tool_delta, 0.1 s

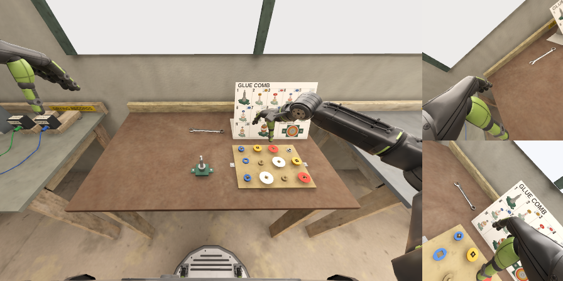R 230 420 469, 0 100 6, -36 -5 93, 96, tips 15 -12 123, 23 106 124, 6 106 125, -10 40 66, -22 39 60. L -391 181 330, 0 100 0, 0 0 -100, 96, tips 15 12 123, 21 -106 124, 4 -106 125, -13 -107 122, -28 -104 102. Base. Head 0 46. Camera 562, 0 72 69, 100 0 0

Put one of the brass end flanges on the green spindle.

R500493507504503502500t500500500i500500500r500500500l500500500 L500500500500500500500 B500500500
